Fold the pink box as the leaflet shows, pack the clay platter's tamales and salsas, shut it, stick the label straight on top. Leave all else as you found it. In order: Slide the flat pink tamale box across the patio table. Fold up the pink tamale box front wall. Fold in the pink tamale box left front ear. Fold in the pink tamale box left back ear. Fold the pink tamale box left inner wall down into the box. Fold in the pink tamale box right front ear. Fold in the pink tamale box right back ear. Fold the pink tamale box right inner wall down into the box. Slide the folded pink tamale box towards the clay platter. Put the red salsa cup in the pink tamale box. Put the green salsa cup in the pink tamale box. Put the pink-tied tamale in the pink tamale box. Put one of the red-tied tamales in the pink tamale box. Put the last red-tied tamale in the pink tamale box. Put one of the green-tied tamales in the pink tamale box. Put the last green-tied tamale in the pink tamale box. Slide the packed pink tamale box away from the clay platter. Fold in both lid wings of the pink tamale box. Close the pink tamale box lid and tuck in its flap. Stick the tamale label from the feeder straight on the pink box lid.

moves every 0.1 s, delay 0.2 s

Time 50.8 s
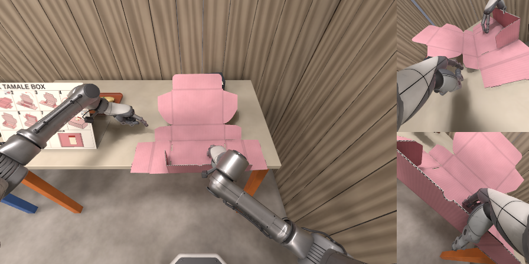C549 R517666347500600505479495598104t509492633i525611635m507613635r489613631e584642262 L422654393509600502407509466000t527415602i531381631m505456570r489460563e386595303 E500549

L535513499
Rm500488502 L526507480501496502500
L514501466500492502500
L509496458500489502500
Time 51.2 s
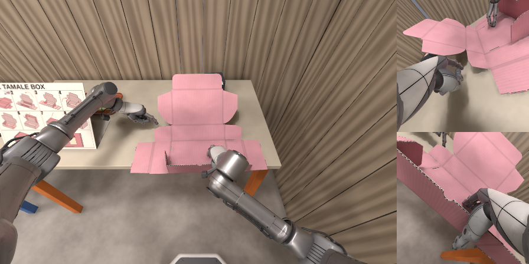C549 R516666347500600505479495598102t509494633i525611635m507613635r489613631e583642262 L434660398508600502407509465000t527415602i531381631m505456570r489460563e391599304 E500549

L511494458499488502500
L515495458499489502500
Rm501487502 L517494460499489502500
L520494461498489502500i502501500
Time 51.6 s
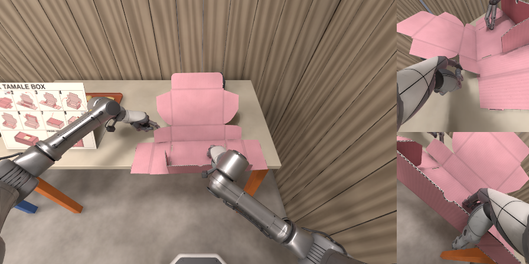C549 R517666347500600504479496598102t509494633i525611635m506613635r489613631e584642262 L438658382505600503413505451000t527415602i530381631m505456570r489460563e379603289 E500549

L524494463498489502500
L528495467498489502500
L532496472498488502500i502500500
L536496481498486502500
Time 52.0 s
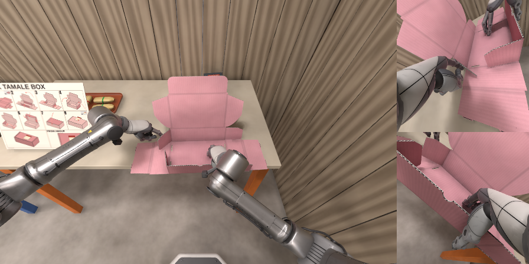C549 R517666347500600504479496598102t509494633i525611635m507613635r489613631e584642262 L446656367501600501422502437000t527415602i531383631m505456570r489460563e376609279 E500549

L539496492497485502500
Rm500487503 L541497504497485503500
L539498514497485503500i500499500
L530498520497485503500i500498500
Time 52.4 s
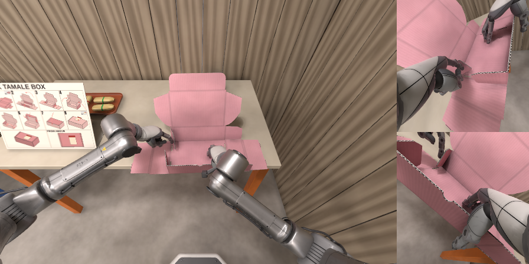C549 R517666348500600504479496598102t509494633i525611635m507613635r489613631e584642263 L462655362499600497439497421000t527415602i532383631m505456570r489460563e388619281 E500549

L519497519497488502500i499498500
L504493503499496501500i499498500
L492486486501503500500
L485473480503507499500i500498499
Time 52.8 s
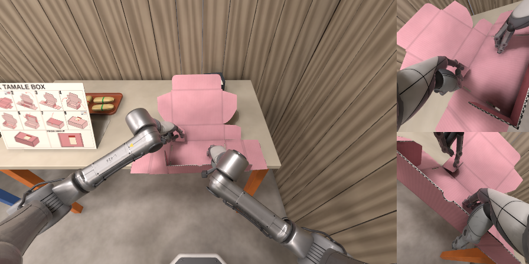C549 R516666347499600505479495598101t509494633i525611635m507612635r489613631e583642262 L470653367497600493452492413000t527415602i531381631m505456570r489460563e398621288 E500549

L482462485504510497500i500499499
Rm500487502 L471469490505517496500i500501500
L459485491504523496500
L449499491502527496500
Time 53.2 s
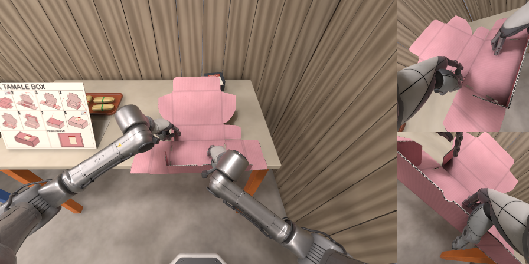C549 R517666347500600505479495598102t509494633i525611635m507613636r489613631e583642263 L464642361499600498442498419000t527415602i531380631m505456570r489460563e386615284 E500549

L445505490502529496500
L444508490502529496500
L445511488502527495500e470469479
L449514483503522491500
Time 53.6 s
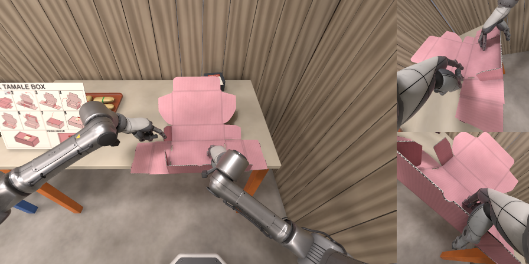C549 R517666347500600505479495598101t509494633i525611635m506613635r489613631e584642263 L444642357504600503416505447000t527415602i531381631m505456570r489460563e366599274 E500549

Rm500488501 L453518476504516488500
L458523469505508485500
L464529464505502483500
L474534461505497482500
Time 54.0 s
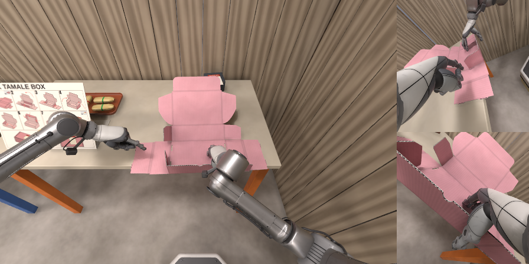C549 R517666347499600505479495598101t509494633i525611635m506613635r489613631e584642262 L424649349518598506406519473000t527415602i531381631m505456570r489460563e359595259 E500549

L483538460505494482500
Rm500487503 L493541461505491483500
L502543462506488485500
L508544463506486487500
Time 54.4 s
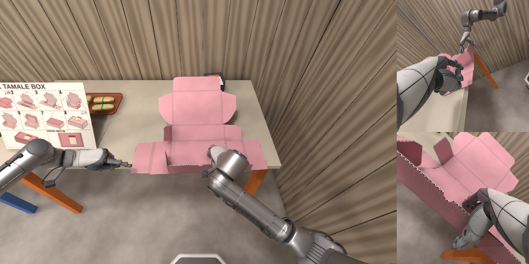C549 R517666348500600504479496598102t509494633i525611635m506613635r489613631e584642263 L415665332544588517417547470000t527415602i531381631m505456570r489460563e362606237 E500549

L510542465505487488500
L507527478503492493500
L503510491
L501500500500499500500
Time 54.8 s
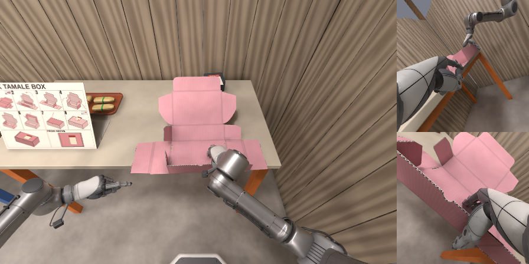C549 R517666348500600504479496598102t509494633i525611635m506613635r489613631e584642263 L419679320553579530431561461000t527415602i531381631m505456570r489460563e374619219 E500549

L501500500
hold
hold
hold
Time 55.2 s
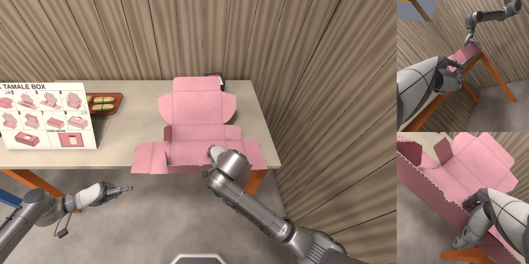C549 R517666348500600504479496598101t509494633i525611635m506613635r489613631e584642263 L419680319553579531432562461000t527415602i531381631m505456570r489460563e375619219 E500549

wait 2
Lt500498500i500495497m500500502r500500501
Lt501493502i499487493m500497534r500503517
Lt502485501i498474483m500455565r498481555
Lt503482497i498473481m499391546r494423562
Rm501487502 Lt502490498m499384504r492386524
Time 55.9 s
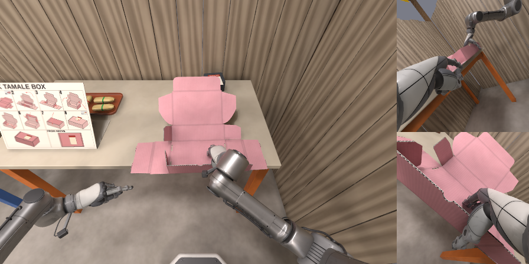C549 R517666348500600504479496598101t509494633i525611635m506613635r489613631e584642263 L419680319553579531432562461000t528408605i530367624m505452607r489463587e375619219 E500549

Lt502493495i499491491m499431481r494410491
Lt501498498i500494494m500481487
Lm500493493r500489491
Rm500487502 Lm500493493r500493492
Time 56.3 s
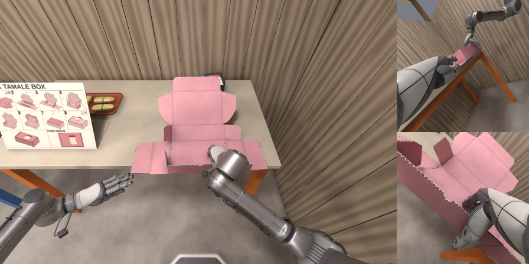C549 R517666348500600504479496598101t509494633i525611635m507613635r489613631e584642263 L419680319553579531432562461036t530395601i529346606m504341617r481350612e375619219 E500549

Li500499498r500495494
hold
Li500498497
Li500499498
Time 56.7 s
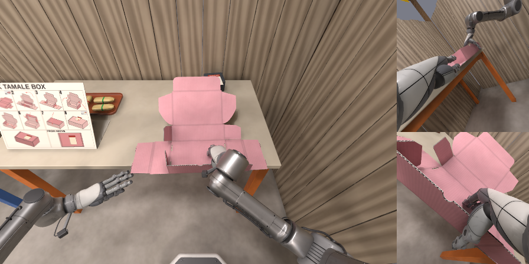C549 R517666348500600504479496598101t509494633i525611635m507613635r489613631e584642263 L419680319553579531432562461039t530395601i529347607m504334610r481344605e375619219 E500549

Li500498497
hold
Li500497497
hold
Li500497496
L503508499
L506523498500499499500i500500499e511511504
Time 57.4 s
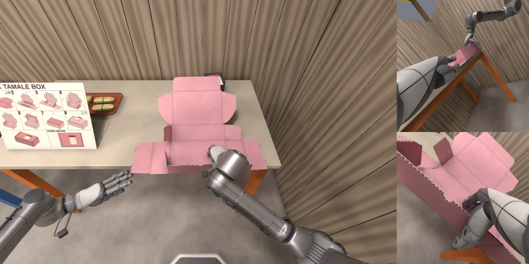C549 R517666348500600504479496598101t509494633i525611635m507613635r489613631e584642263 L419680319553579531432562461040t530395601i529345605m504334610r481344605e375619219 E500549

L509534498501498498500i500501501e519518506
L509537498501497498500e522520507
L509531505501497499500
L509519514
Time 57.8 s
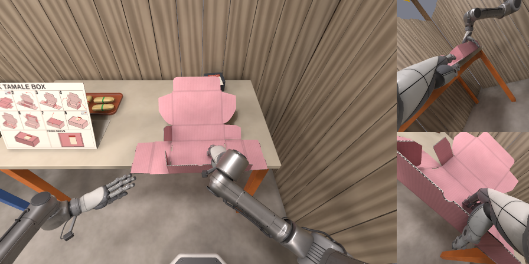C549 R517666348500600504479496598101t509494633i525611635m507613635r489613631e584642263 L422693319555577533435564460040t530395601i529345604m504334610r481344605e381626221 E500549

L508505521
L506494521
Rm500488503 L505484517500500500500
L502474511501500499500
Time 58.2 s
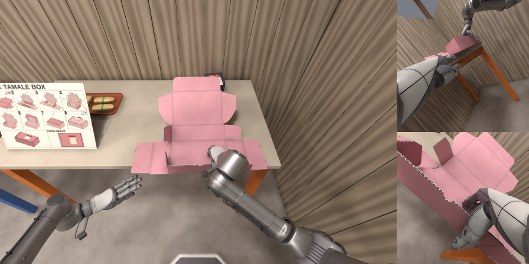C549 R517666348500600504479496598101t509494633i525611635m507612635r489613631e584642263 L424697325554576535436564459040t530395601i529345605m504334610r481344605e385630228 E500549

Rt500501501i500501500m500486502r500499500 L500469509501501499500e487490500
R501508498 L499468512501502499500e486489506
Rt500502501i500499500m500484501r500498500 L501470517501503498500e488491514
R501508499 L504472520501504498500
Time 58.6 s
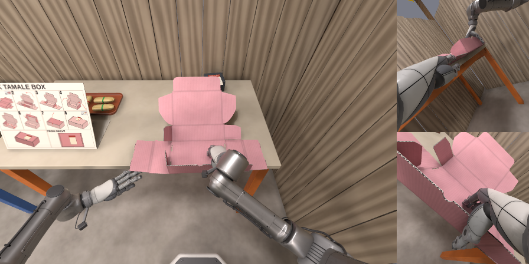C549 R517666348500600505479496598102t509494634i525612635m506612635r489612631e584642263 L425686331556576534435565460039t530395601i529345605m505335611r481344605e380626229 E500549

Ri500498501m500494501r500498500 L508473521501505498500
R501508498t500499500i500499500 L510474521501505498500m500498497
Rt500501500m500498500r500497500 L513476521501505498500m500497497
R501507499t500506501i500497501m500496501r500494500 L517480521501505498500m500497496
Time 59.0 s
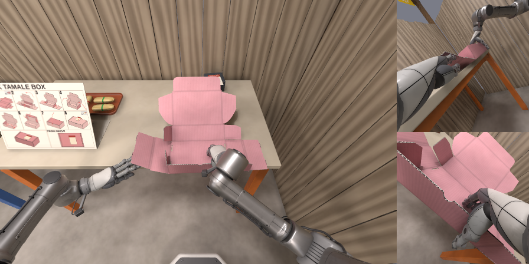C549 R517666348500600504479496598099t509495634i525610636m506611635r489610631e584642263 L427676338559574532435567465039t530395601i529345605m505336612r481344605e377624237 E500549

R501507500t500508501i500496501 L521483520501505498500m500497497
Rt500507501 L523484518501504499500
R501507500t500505500i500497500m500496501 L525485517501504499500
Rt499504500i500497500m500496501r500498500 L528488516501504498500e506501523
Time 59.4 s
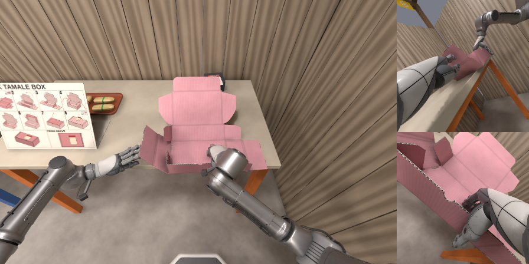C549 R517666349500600504479496598093t510500635i525607636m506610634r489605631e583642264 L434668347563572528434569470040t530395601i529345605m505333609r481344605e378624247 E500549

R501507500t499503500i500496500 L529492516501503498500m499499499
Rt499503500i500495500m500495501r500497500 L530494515501503499500
Rt499503500m500495502r500497500 L527495512500502499500m499499499
Rt500503500i500495501 L522499506
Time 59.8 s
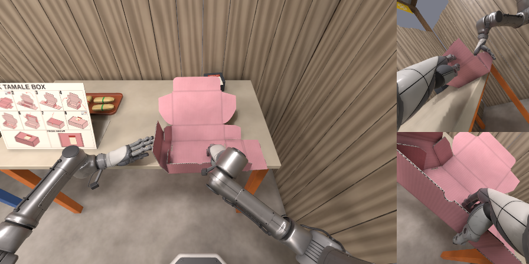C549 R516666349499600503479497598087t511503635i525605636m506608634r489603631e583642264 L445664353567570526435571474041t530395601i529345605m505332607r481344605e382625256 E500549

Rt500503500m500495502r500498500 L517502502m500501500
Rt499503500i499495501r500498500 L516503500m500501501
R501507498t499501500i500496500 L516505500
Rt499499500i500497500 L515507500m501504504
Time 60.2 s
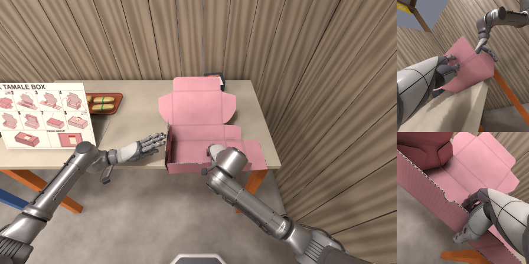C549 R516666349499600504479496598083t511506635i525604636m506607634r489600631e583642264 L453663356568569525435572475041t530395601i529345605m504331606r481344605e385627258 E500549

Rt499498500 L514509500
Rt499497499i500499500 L513511500m501505505
Rm500496501 L511513500i501502502m501503503
L508515499i501503503
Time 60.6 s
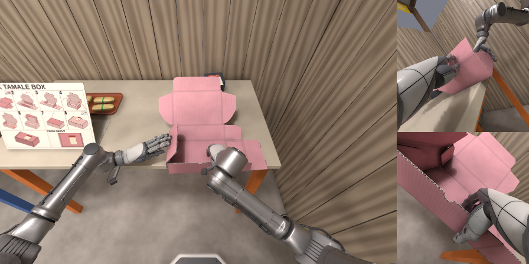C549 R516666349499600504479496598084t511505635i525603636m506607634r489599631e583642265 L459666356568568525436573475041t530395601i528343603m504333608r481344605e389630259 E500549

Rt500499500 L504515499500500502500t500499499m501502502
Rt500499500 L500514498t500500501i501504505m500502502
L498511499i501504505m500502503
Rt500499500 L498508499t499503504m500503504
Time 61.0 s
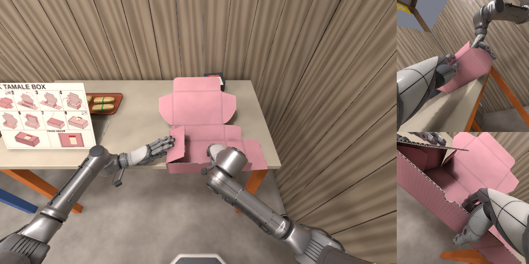C549 R516666350500600503479497598086t511502634i525603635m506607634r489599631e583642265 L460671356569567526437574476039t531392597i529341600m505332607r481343604e392632260 E500549

Ri500499500 Li501506507m500504505
Lt499503503m500505506
Lt499503504i500508510m500505507r500503504
Li500509510m500506507
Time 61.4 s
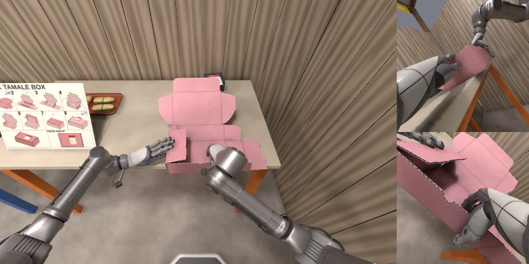C549 R516666350500600503479497598088t511502634i525604635m506607634r489599631e583642265 L460672357569568526437573476041t531394599i529341599m505332607r481341602e392632260 E500549

Li500507509m500507508r500504505
Li500509510
hold
Lt500500499i500509510r500503504
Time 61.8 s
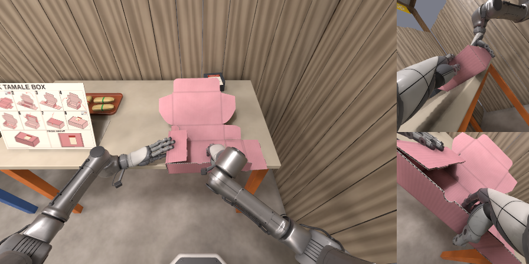C549 R516666350500600503479497598088t511501634i525604635m506607634r489599631e583642265 L460672357569568526436573476041t530397603i529343602m505335611r481343605e392632260 E500549

Lt500499499
Li500509509m499504504r500503503
R502502496t500499500i500500501m500497501 Li500509510r500502502
R503490493t499496501i500503501m500500502r500505501e504497506 Lt500499499m499503504
